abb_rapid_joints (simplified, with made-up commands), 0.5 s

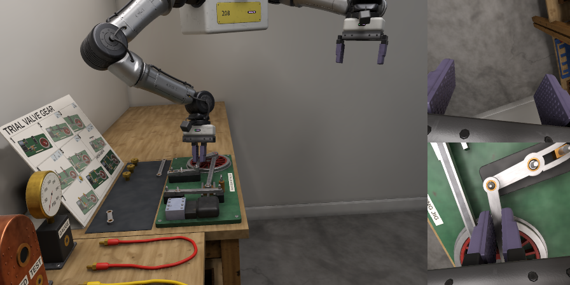R joints 40 61 -107 121 13 -73 -44, 253 -327 62, 23 -25 -94, -72 -69 0, 11. L joints 71 15 -72 82 -107 91 -7, 573 6 344, 2 -15 -99, -94 -35 3, 94. Torso joints 745. Base. Camera 1132 -890 450, -78 55 -31, 59 80 -6
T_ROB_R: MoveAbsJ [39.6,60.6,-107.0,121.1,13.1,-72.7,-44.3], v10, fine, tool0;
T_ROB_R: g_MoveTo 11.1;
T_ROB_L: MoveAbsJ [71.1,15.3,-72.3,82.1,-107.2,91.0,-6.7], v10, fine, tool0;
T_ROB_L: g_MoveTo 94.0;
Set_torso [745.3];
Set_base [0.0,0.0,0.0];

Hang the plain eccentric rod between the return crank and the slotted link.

T_ROB_R: MoveAbsJ [39.7,60.5,-106.9,121.0,13.5,-72.8,-44.3], v10, fine, tool0;
T_ROB_R: g_MoveTo 22.1;
Set_base [0.0,0.1,0.0];
